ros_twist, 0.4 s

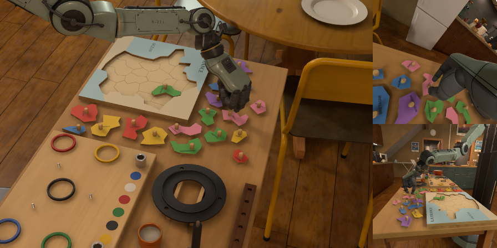R 779 175 51, 0 0 -100, 79 -61 0, 8, tips 19 37 148, 21 76 150, 8 52 90, -14 48 80. Base. Camera 690 -954 1019, -2 73 -68, 100 7 4

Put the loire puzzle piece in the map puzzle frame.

twist: {linear: {x: 0.000, y: 0.000, z: -0.023}, angular: {x: 0.00, y: 0.00, z: 0.00}}
gripper: {position: 0.008}
thumb: {thumb_x: 0.000, thumb_y: 0.000, thumb_z: 0.000}
index: {index_x: 0.000, index_y: 0.000, index_z: 0.000}
middle: {middle_x: 0.000, middle_y: 0.000, middle_z: 0.000}
ring: {ring_x: 0.000, ring_y: 0.000, ring_z: 0.000}
cmd_vel: {linear: {x: 0.000, y: 0.000}, angular: {z: 0.000}}
